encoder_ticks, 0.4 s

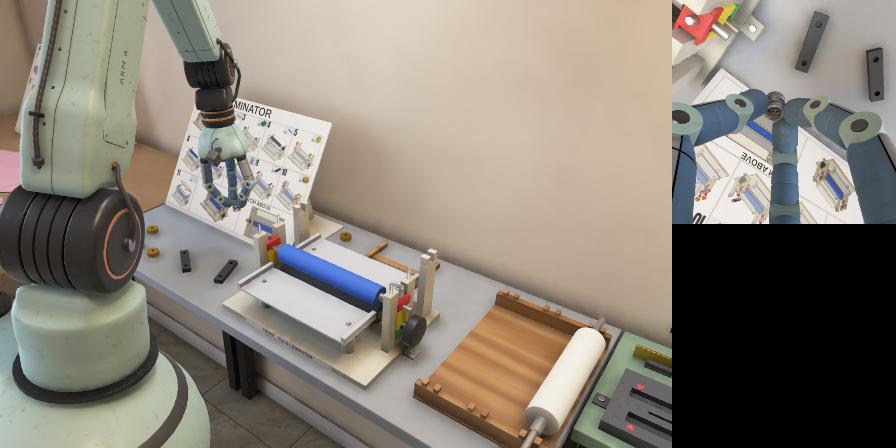R joints -30 16 117 -12 43 -62, 354 187 162, 0 -8 -100, -18 98 -8, 8, tips 0 -21 147, 7 5 146, -7 5 146. Torso joints 279. Base. Camera -254 -571 644, 67 55 -49, 63 -77 0
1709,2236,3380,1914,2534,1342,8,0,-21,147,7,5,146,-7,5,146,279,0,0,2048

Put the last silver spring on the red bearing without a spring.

1809,2212,3425,1889,2510,1370,0,0,-13,143,0,0,142,-1,0,142,279,0,0,2048
